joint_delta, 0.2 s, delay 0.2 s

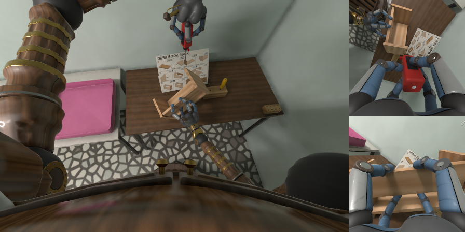R joints -58 -21 22 89 32 22 80, 596 -35 212, 90 43 -1, 42 -88 -21, 96, tips 0 -59 177, 53 -19 175, 0 57 177, -52 16 176. L joints 16 91 -83 86 85 -97 -27, 729 -44 606, 9 3 -100, 12 99 4, 28, tips 0 24 176, 12 -15 170, -26 -24 175, -34 14 179. Torso joints 612. Base. Camera 100 -2 1074, 42 1 -91, 2 -100 0

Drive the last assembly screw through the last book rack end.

R379494593445504537686485t498532489i460542481m520455479r538461481 L494500500487493504492486t502471480i473508478m518544468r555493462 B500500500
